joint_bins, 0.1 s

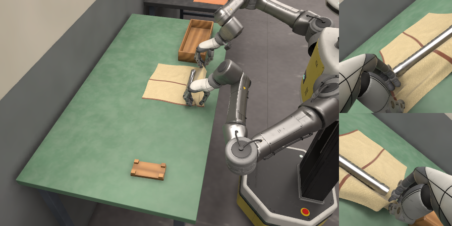R joints 85 53 -66 111 -118 85 -103, 591 -83 49, 1 0 -100, 100 0 1, 0, tips 18 47 132, 25 62 135, 6 61 134, -11 58 131. L joints 57 54 -54 135 41 -97 82, 580 150 16, 4 0 -100, -100 0 -4, 27, tips 15 -29 134, 24 -72 135, 7 -74 135, -12 -72 131. Torso joints 592. Base. Camera 455 1094 894, 18 -68 -71, -97 -25 0

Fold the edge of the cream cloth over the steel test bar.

128 128 128 128 128 128 128 1 128 128 128 128 128 128 128 128 128 128 128 128 128 128 128 128 128 128 128 14 129 125 127 128 129 128 128 129 128 128 128 128 128 128 128 128
